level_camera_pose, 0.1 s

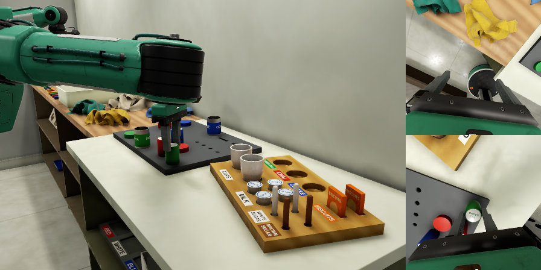R -94 303 957, 1 100 0, -46 0 -89, 40. L -564 137 1442, 0 100 0, 79 0 -62, 110. Base. Camera 378, -1 28 96, 100 2 0
R476576489501600500454500411040 L359534611500600500579500438110 B500500500

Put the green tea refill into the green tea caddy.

R476570490501600500454501411038
